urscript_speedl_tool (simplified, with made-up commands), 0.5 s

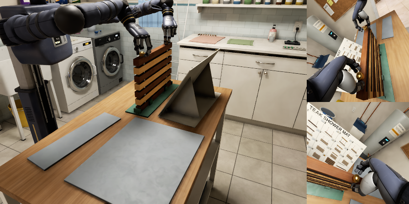R -54 257 996, 0 100 0, 79 0 -61, 35, tips 15 21 124, 24 72 126, 6 72 125, -10 41 64, -22 39 57. L 70 256 1246, 0 100 0, -8 0 100, 35, tips 15 -22 124, 24 -72 125, 6 -72 125, -10 -41 61, -22 -39 56. Base. Camera 550, -1 46 89, 100 1 0

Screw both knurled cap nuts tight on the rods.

right: speedl(in_tool([0.001, 0.001, -0.004, 0.00, 0.00, -1.51]), a=5)
right: rq_move(161)
right: set_thumb([0.000, 0.000, 0.000])
right: set_index([0.000, 0.000, 0.000])
right: set_middle([0.000, 0.000, 0.000])
right: set_ring([0.000, 0.000, 0.003])
right: set_little([-0.001, 0.000, 0.002])
left: speedl(in_tool([-0.001, 0.000, -0.005, 0.00, 0.00, -1.55]), a=5)
left: rq_move(163)
left: set_thumb([0.000, 0.000, 0.000])
left: set_index([0.000, 0.000, 0.000])
left: set_middle([0.000, 0.000, 0.000])
left: set_ring([0.000, 0.000, 0.007])
left: set_little([0.001, 0.001, 0.006])
set_base([0.000, 0.000, 0.000])
